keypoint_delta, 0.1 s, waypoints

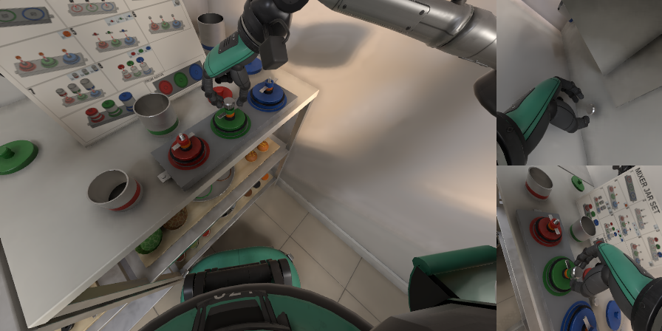R -34 257 315, 7 99 14, -99 5 10, 31, tips 15 24 124, 24 70 125, 7 70 125, -10 40 63, -21 39 58. L -557 303 429, -16 98 14, -61 1 -79, 38, tips 15 -20 124, 23 -73 125, 6 -73 125, -10 -40 66, -22 -39 60. Base. Camera 352, 3 87 50, 100 -4 0

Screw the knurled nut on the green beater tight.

R506500505480502512494501469t500500500i500499500m500500500r500500501l500500501 L500501500502499504497499497t500500500i500500500m500499500r501500500l501500500 B499500500
